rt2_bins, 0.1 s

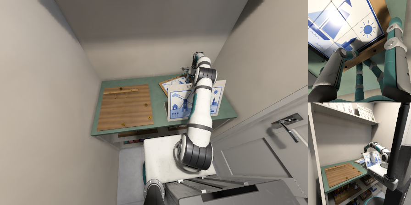R 739 -297 41, 2 -5 -100, 30 -95 5, 20, tips 0 -19 146, 100 -32 140, 11 14 146, -10 13 146, -100 -32 140. Base. Head -8 56. Camera 14 176 778, 55 -7 -83, -13 -99 0

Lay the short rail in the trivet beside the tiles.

0 129 127 128 128 128 128 248 128 128 128 128 128 128 128 128 128 128 128 128 128 128 128 128 128 128 128 128
